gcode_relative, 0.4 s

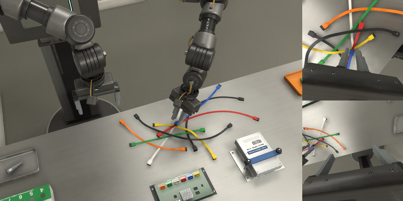R 521 90 240, 0 0 -100, 0 -100 0, 110. L 519 372 44, 12 -29 -95, -90 -43 2, 22. Camera 1162 69 1047, -59 18 -78, 29 96 0

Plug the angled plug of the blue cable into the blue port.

T2 G91 G1 X0.1 Y0.5 Z-11.4
